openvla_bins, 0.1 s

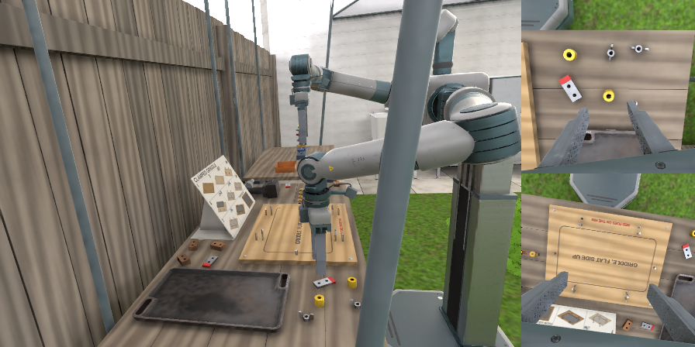R 164 -139 1186, 8 96 27, -17 28 -94, 128. L 154 235 831, 8 96 27, -2 27 -96, 62. Base. Camera 1372, -8 -96 -27

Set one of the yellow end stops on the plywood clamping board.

128 128 128 128 128 128 255 129 137 131 128 128 128 112 128 128 128
